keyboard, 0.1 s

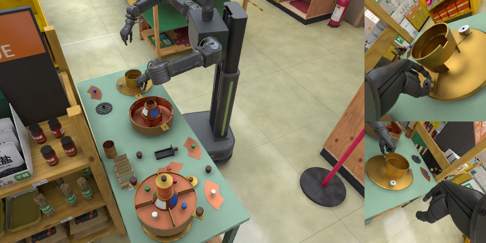R -350 997 1633, 0 100 0, -55 0 -84, 17, tips 13 19 104, 13 60 106, 6 36 62, -8 33 56, -18 33 50. L -240 1137 1337, -2 100 -2, 100 2 0, 4, tips 2 -27 104, 22 -51 105, 6 -37 60, -8 -33 55, -18 -32 49. Base. Camera 1170, 1 74 68, 100 -1 0

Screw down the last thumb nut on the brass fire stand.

L> x4 thumb -7 10 2 index 6 -10 3
